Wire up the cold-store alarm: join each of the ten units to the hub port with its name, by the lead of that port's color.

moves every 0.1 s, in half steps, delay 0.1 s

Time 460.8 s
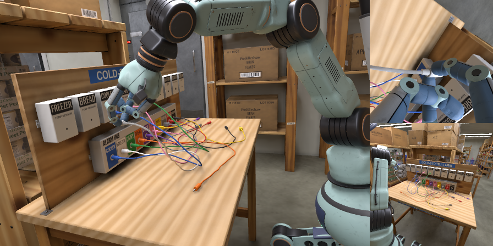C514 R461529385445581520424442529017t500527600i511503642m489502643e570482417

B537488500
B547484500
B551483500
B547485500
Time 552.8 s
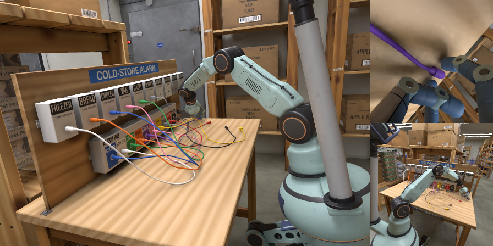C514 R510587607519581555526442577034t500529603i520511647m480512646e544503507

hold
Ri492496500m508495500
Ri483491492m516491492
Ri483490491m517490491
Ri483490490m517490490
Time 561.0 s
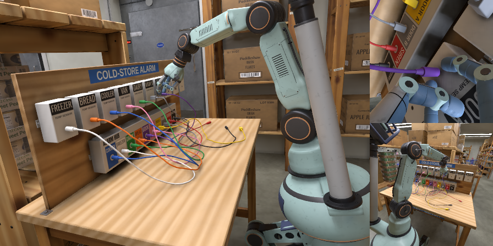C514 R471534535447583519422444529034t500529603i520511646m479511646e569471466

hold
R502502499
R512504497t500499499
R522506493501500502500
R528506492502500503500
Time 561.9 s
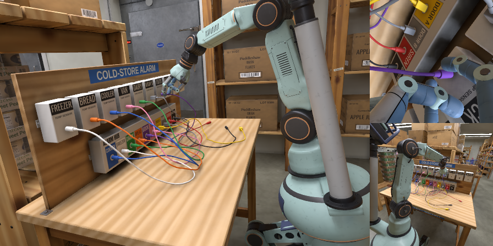C514 R478536534445581520424442528033t500528602i520511646m480511647e574469462

Rt500500499
Rt500500499i497499500m503499500
Ri494497498m506497498
Rt500500501
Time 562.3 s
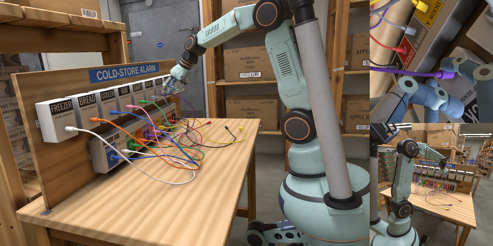C514 R478536534446581520423442528032t500528602i519511646m481511647e573469462

Ri494497498m506497498
Ri494497497m506497497
Rt500500499i495497497m505497497
Ri495497497m505497497
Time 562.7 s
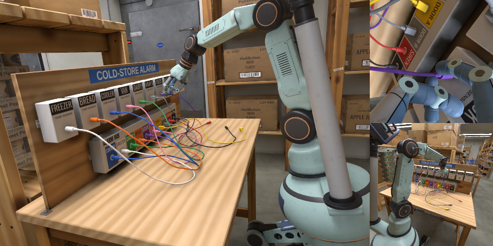C514 R478536534446582520423442528021t500528603i512507643m489507644e573469462

Ri495497497m505497497
Ri495497497m505497497
Rt500499500i495497497m505497497
hold
hold
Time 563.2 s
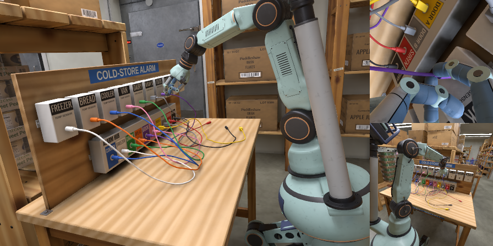C514 R477536534446582520423442528017t500528602i510505642m491505642e573469462

R489496502t500500498
R479492504
R471494506i496501498m504500498
R466496510i497504500m503504500
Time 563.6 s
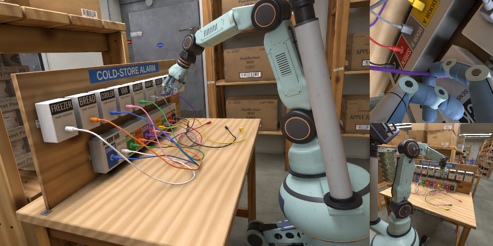C514 R475535534446582520423442528015t500527600i509500640m491500641e572469463

R462496515i499507502m502507502
R462496515t500500498i500509503m501509503
R467498511
R477502508
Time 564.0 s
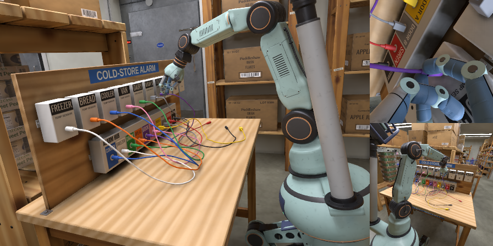C514 R471534536447582519423443528022t500527599i511490636m491489636e568471467

R492504503t500499499
R505504497
R513504494t500500501
R517504494i499507502m501506502
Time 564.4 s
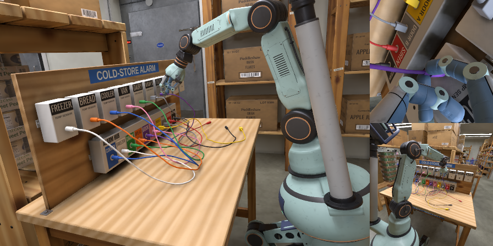C514 R473535535446582520423443528016t500527597i510496639m490496639e570470466

R511502495t500501502i497502499m503501499
Rt500501502i496497497m504496497
hold
Rt500499499m503498498
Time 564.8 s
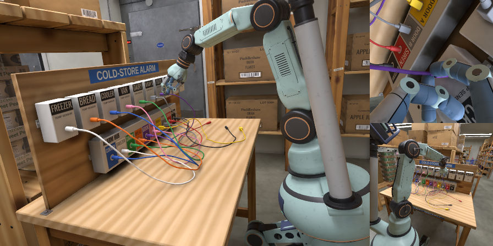C514 R475535534446581520423442528015t500528600i510501640m491499641e572469464

Ri503502500m497502500
Rt500499499i503503500m497503500
Rt500500499i503504500m497503500
Ri503503499m497504499
Ri506506504m495506503
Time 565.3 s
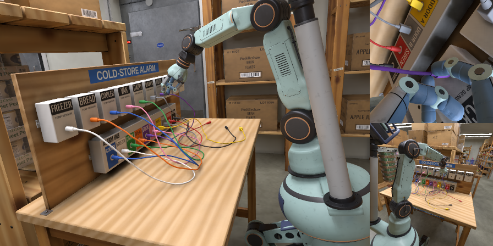C514 R475535534446582520423442528018t500527598i512502639m488501641e572469464

Rt500500501i506506504m494507504
Ri503505503m496506503
Rt500501502i502503502m497504503
Ri501502502m498503502
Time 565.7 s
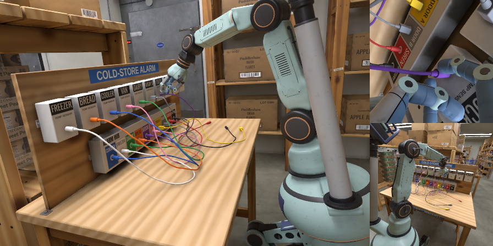C514 R475535534446582520423442528027t500527599i517508643m483508644e572469464

Rt500500498
Rt500499499i501501502m499501502
Ri501501502m499501501
Rt500499499i501501502
R502498499t500501504
R508482497
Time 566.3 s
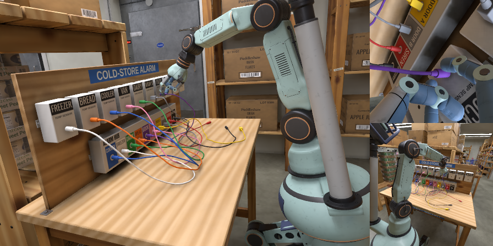C514 R475535534446582520423442528032t500527598i519511646m481511646e572469464

R517464494500502500500
R530460491500510500500
R537468491500518500500
R542480495500526500500
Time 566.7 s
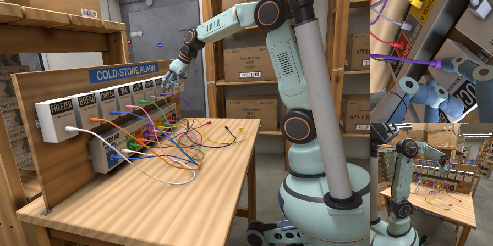C514 R479529533446581522424442530033t500528602i520511647m480511646e575468460

R543490501500532500500
R542500507500534500500
R544504510500536500500
R546510513500536500500
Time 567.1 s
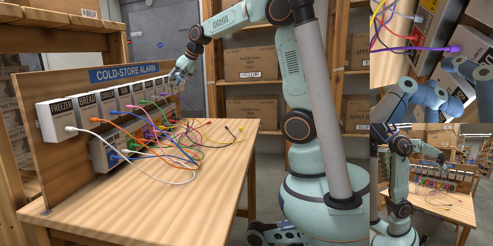C514 R488526533452581533433442546033t500528602i520511647m480511646e582467454

R548514520502536499500
R548518524501536497500
R548522527499534498500
R547526529500534500500
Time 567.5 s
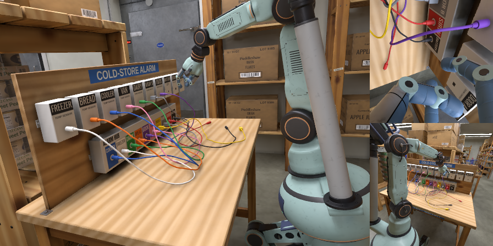C514 R499529538462581545448442562033t500528602i520511647m480511646e585466451

R547528534500536500500
R546530535499536498500
R545534538501536497500
R543536539502536499500
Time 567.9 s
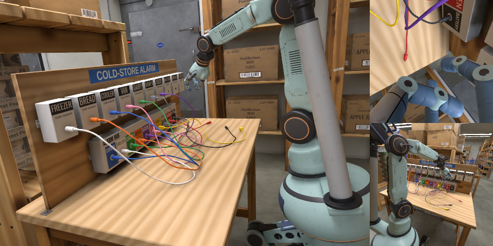C514 R509535545475582552466442574033t500528602i519511647m480511646e584466452

R542538540500536500500
R539538539500534500500
R536540541502534499500
R533542541502536499500
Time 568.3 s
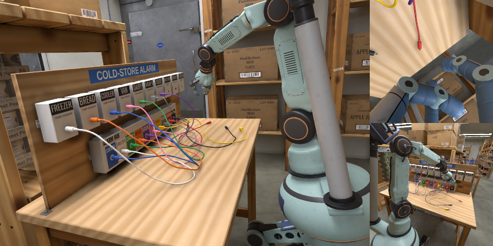C514 R519543554490582557486442581033t500528602i519511647m480511646e580467456

R528542541500536500500
R523540540500534500500
R520542539502534499500
R515542538502534499500
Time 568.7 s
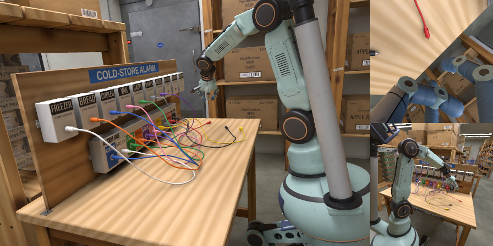C514 R526553563505582557508442581033t500528602i519511647m480511646e573469464

R511540536500536500500
R505538535500536500500
R498538534500534500500
R490538530502534499500
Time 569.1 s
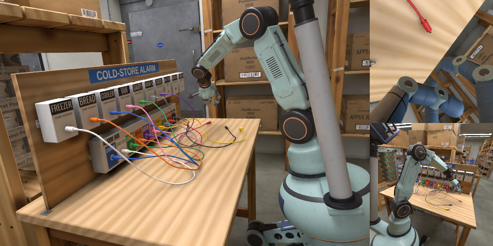C514 R529562571521582554530442576033t500528602i519511647m480511646e564474475

R487536527502534499500
R482530523500530500500
R480524517500526500500
R483518511500520500500
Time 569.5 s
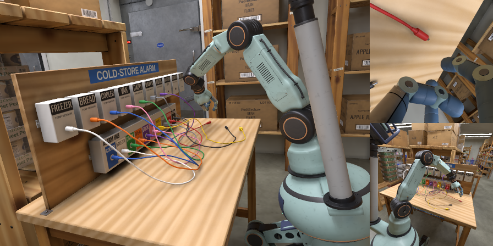C514 R526569577534582547547442566033t500528602i520511647m480511646e555482486

R485512507500514500500
R492506503
hold
R500500500
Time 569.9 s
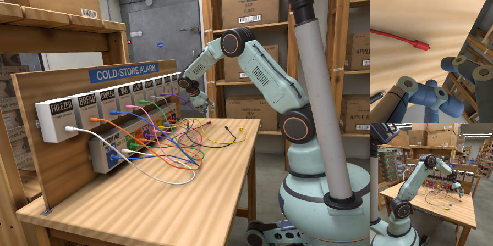C514 R523572578539582543555442561033t500528602i519511647m480511646e550487490

hold
R500502500
R498514501502502499500
R498528504503504498500
R498542504503506498500
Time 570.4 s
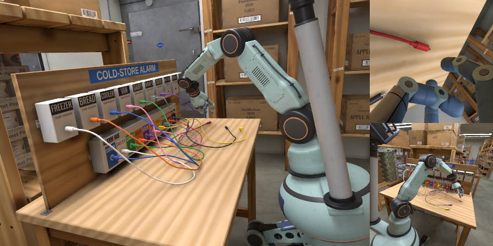C514 R523573579539581543555442560033t500528602i519511647m480511646e550487491

R498546504503508498500
R497544502
R498540501
R500530500
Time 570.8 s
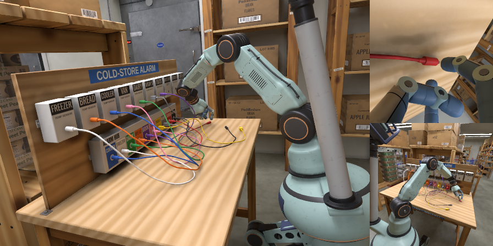C514 R523583579542580543556440556033t500528602i519511647m480511646e546492494

R500518500500500500500
R500508500
hold
hold
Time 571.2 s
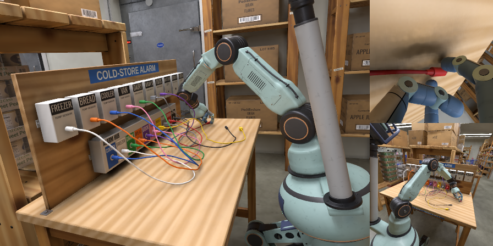C514 R523587579543580543556439556033t500528602i519511647m480511646e545494495

hold
Ri488493498m511493498
Ri483490491m517490491
Ri483490491m517490491
Ri483490489m517491489
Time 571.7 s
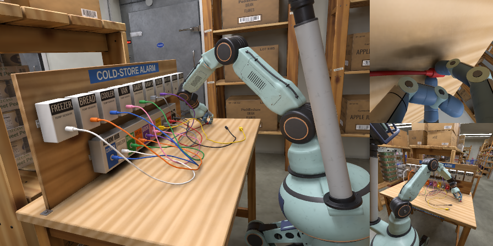C514 R523587579543580543556440556020t500528602i511506644m488505644e545494495

Ri483493488m518494488
Ri482495489m519496489
Rt500500499
Rt500500498i482497490
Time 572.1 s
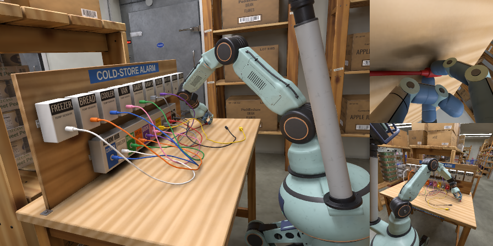C514 R523587580543580543556439556018t500528602i511502642m489502642e545494495

hold
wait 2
R507490503500494500500
R513476509500488500500
R516464514500480500500
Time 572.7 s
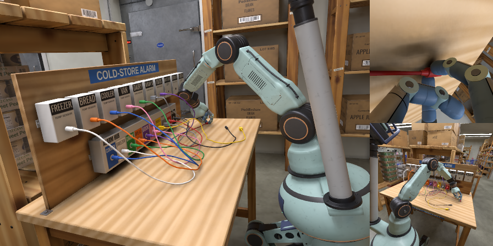C514 R523586580541580544555439558018t500528600i511502642m489502642e546493495

R517458515500472500500
R514454515500466500500
R513450518500464500500
R509448518500466500500
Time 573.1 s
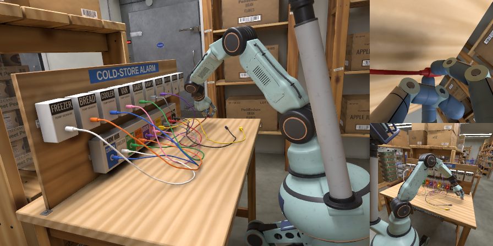C514 R527576584531580552541439568018t500528600i511501642m489502642e552486490

R507446519500466500500
R504446521500466500500
R502446522500466500500
R499446522500466500500
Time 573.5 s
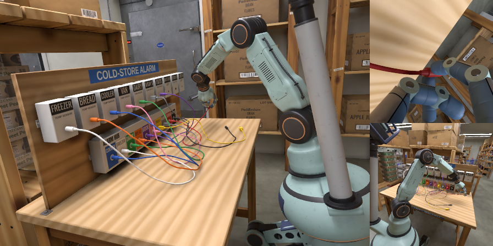C514 R527564588516580558521439577018t500528600i511502642m489502642e559480485

R498446520500466500500
R496448519500466500500
R494450520500468500500
R494452520500468500500
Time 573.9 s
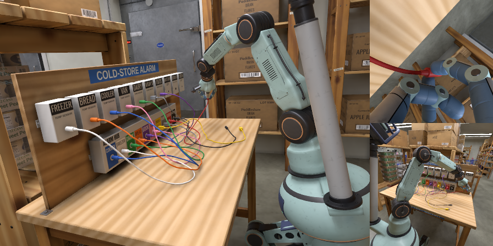C514 R526553593501580561501439580017t500528601i511502642m489502642e564476482

R493456519500468500500
R491456520500468500500
R488458519500468500500
R486458519500468500500
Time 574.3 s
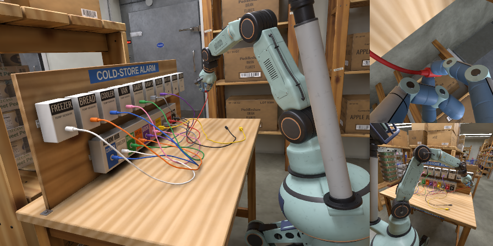C514 R524543597487580559483440578018t500528600i511502642m489502642e567475482

R486458519500466500500
R485462517500466500500
R485462517500464500500
R484466515500464500500
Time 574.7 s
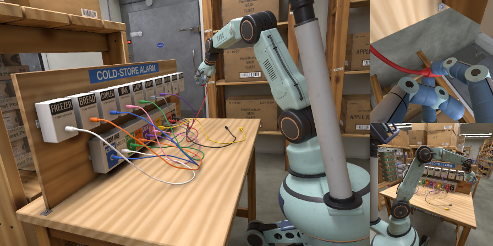C514 R520534600472580554463440571018t500528600i511502642m489502642e568476485

R482470513501464502500
R482474513501464502500
R481480512500464500500
R480488510500466500500
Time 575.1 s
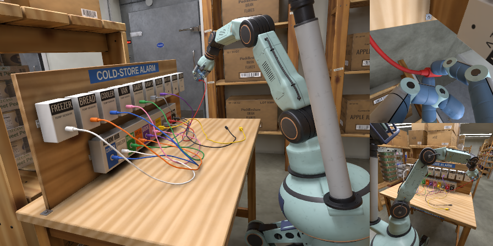C514 R516527603459579545446439558018t500528600i511502642m489502642e568479491

R481492507501464502500
R483496506501464502500
R483502503500466500500
R484508501500470500500
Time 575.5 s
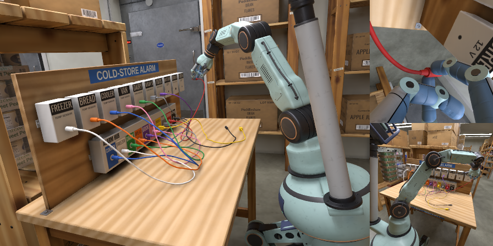C514 R512526604448579532433439542018t500528600i511502642m489502642e568483500

R486512500500472500500
R490510499498478501500
R493510500498486501500
R497506499500494500500
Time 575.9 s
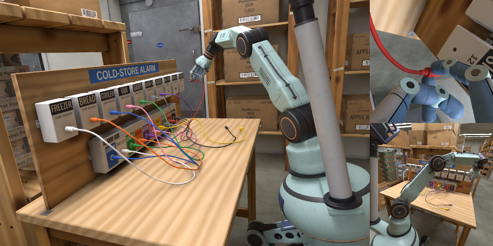C514 R509528604443579522426439529017t500528601i511502642m489502642e568488506

hold
hold
hold
R491506494
R481514488499500498500
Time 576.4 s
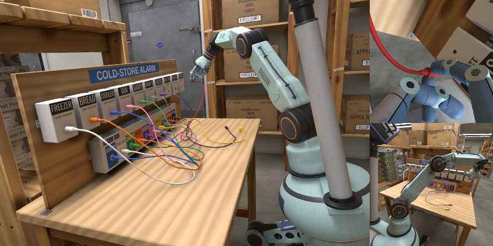C514 R509529603443579521425439528018t500528600i511502642m489502642e568489507

R474522485498502497500
R472524485500502496500
R473518487500502496500
R476512492
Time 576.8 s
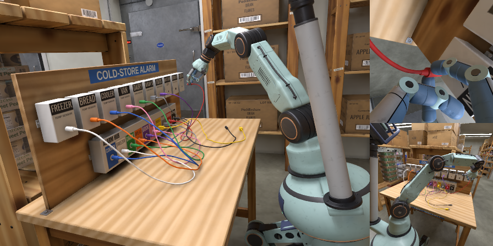C514 R504533601445581521425441529018t500528600i511501642m489502642e566488505

R481506500499502498500
R486504504
R489502505
R489498505
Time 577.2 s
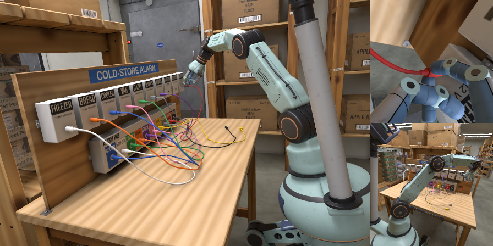C514 R499534600446582521424442530018t500528600i511501642m489502642e564490506

R489498505
R490500504
hold
R496502500
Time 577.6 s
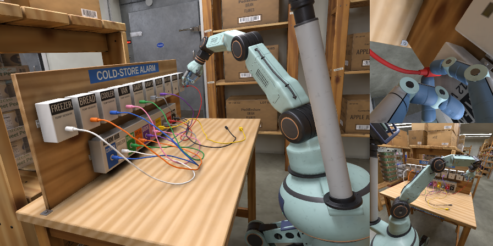C514 R497534601446582521424442530017t500528600i511500642m489500642e563491507

hold
hold
hold
R496500500
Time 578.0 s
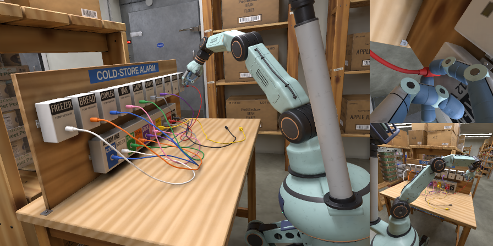C514 R497534601446582521424442530017t500528601i511500642m489500642e563491507

R494498502
R493500500
R493502500
R494504502
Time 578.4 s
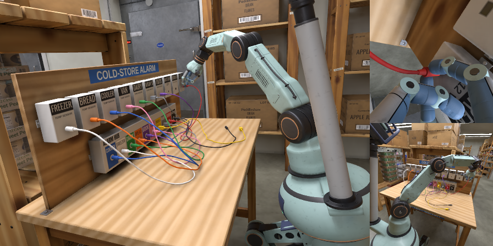C514 R497534601447582521424442530018t500528600i511499641m489499641e562492507

hold
R495502503
R495500503
R492500503
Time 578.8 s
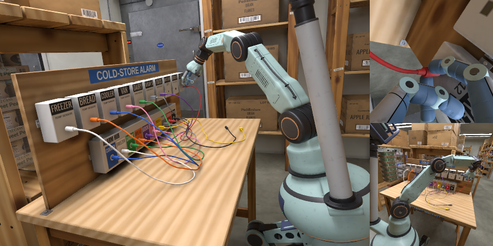C514 R497534601446582521424442530017t500528601i511498641m489499641e562492508

R491502501
R491502501
hold
R497502499
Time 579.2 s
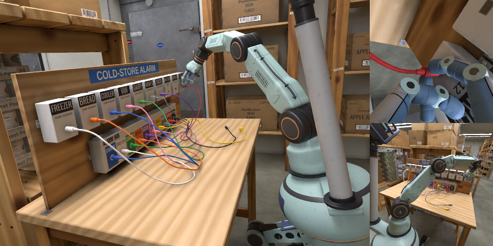C514 R496534601447582521424442530018t500528600i511497641m489498641e562492508

R499502498
R500502500
hold
hold
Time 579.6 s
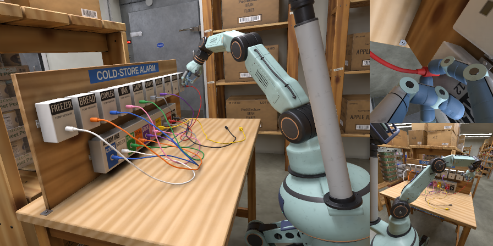C514 R497534601446582521424442530018t500528600i511498641m489499641e562492508

Rt500500502i502503499m499503499
Ri508505499m492505499
Rt500500499
Ri508505498m492505498
Ri509508504m491508504
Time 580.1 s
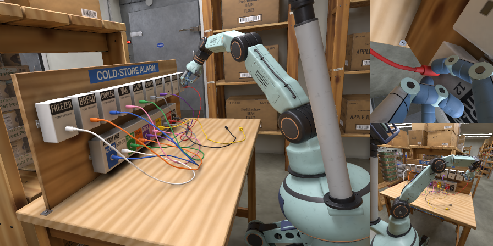C514 R496534601446582521424442530024t500528602i516502640m484502640e562492508

Ri504508505m496507505
Rt500500501i499505504m501505504
Ri498503504m502503504
Rt500500502
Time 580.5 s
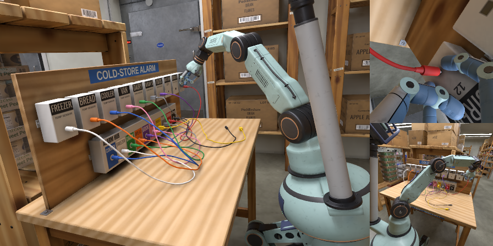C514 R496534601446582521424442530035t500528600i522510644m478510644e562492508

Ri499501502
hold
Rm501500500
R502500499
R511504495500498500500
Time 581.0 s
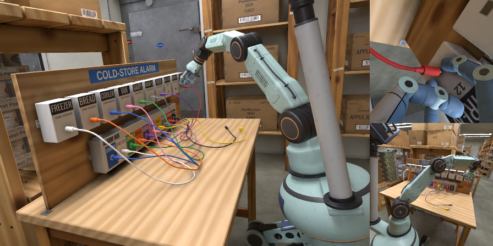C514 R496534601446582521424442530033t500528602i520511647m480511647e562492508

R522510493
R526512493500498500500
R525512494500496500500
R514506496
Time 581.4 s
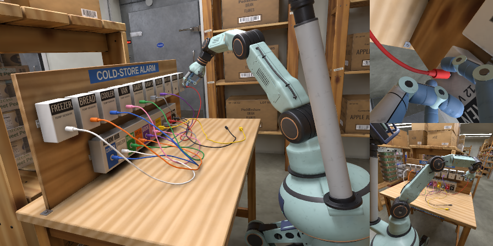C514 R501536600446582520423442528033t500528602i520511647m480511646e564490506

Rt500500499
hold
Rt500500501
Ri497499500m503499500
Ri494497498m506497498
hold
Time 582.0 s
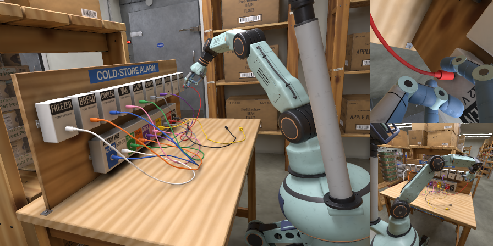C514 R502537600446582520423442528032t500528603i519511647m481511646e565489505

Rt500500499i494497497m506497497
Ri494497497m506497497
Ri495497497m505497497
Ri495497497m505497497
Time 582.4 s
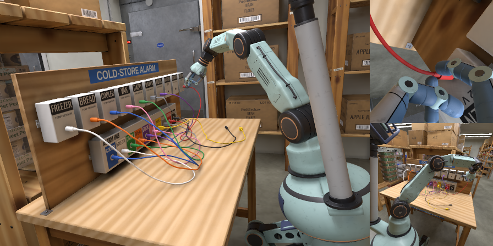C514 R502537600446582520423442528021t500528602i512507643m488507643e565489505

Rt500500501i495497497m505497497
Ri495497497m505497497
R502500499t500499500i495497497m505497497
Rt500499500m505497497
